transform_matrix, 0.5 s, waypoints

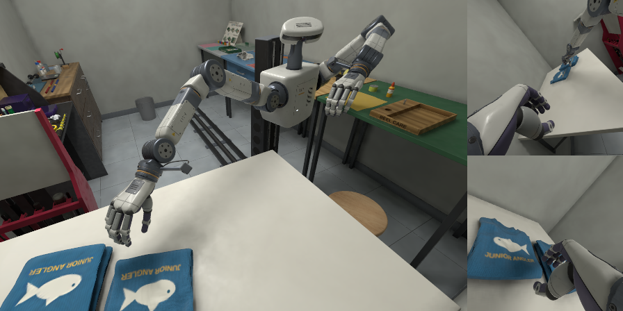R 270 -943 883, 19 -35 -92, 42 -81 40, 45, tips 15 17 124, 21 77 125, 4 77 125, -12 77 121, -28 78 109. L 407 -286 1035, 4 -42 -91, -8 90 -42, 22, tips 15 -28 124, 21 -66 125, 4 -65 125, -13 -67 121, -28 -68 109. Base. Camera 706 -973 1362, -62 53 -58, 67 74 -5
right matrix: 0.888 0.421 0.187 0.270 0.461 -0.815 -0.352 -0.943 0.004 0.399 -0.917 0.883; gripper: 0.045; thumb: 0.015 0.017 0.124; index: 0.021 0.077 0.125; middle: 0.004 0.077 0.125; ring: -0.012 0.077 0.121; little: -0.028 0.078 0.109
left matrix: -0.996 -0.079 0.038 0.407 -0.088 0.903 -0.421 -0.286 -0.001 -0.422 -0.906 1.035; gripper: 0.022; thumb: 0.015 -0.028 0.124; index: 0.021 -0.066 0.125; middle: 0.004 -0.065 0.125; ring: -0.013 -0.067 0.121; little: -0.028 -0.068 0.109
base: 0.000 0.000 0.000

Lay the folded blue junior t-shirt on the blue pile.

right matrix: 0.839 0.437 0.324 0.278 0.544 -0.673 -0.501 -0.959 -0.001 0.597 -0.802 0.832; gripper: 0.041; thumb: 0.014 0.019 0.124; index: 0.021 0.075 0.125; middle: 0.004 0.075 0.125; ring: -0.012 0.075 0.122
left matrix: -0.996 -0.079 0.038 0.407 -0.088 0.903 -0.421 -0.285 -0.001 -0.422 -0.906 1.035; gripper: 0.023; thumb: 0.015 -0.027 0.124; index: 0.021 -0.066 0.126; middle: 0.004 -0.066 0.125; little: -0.028 -0.067 0.109
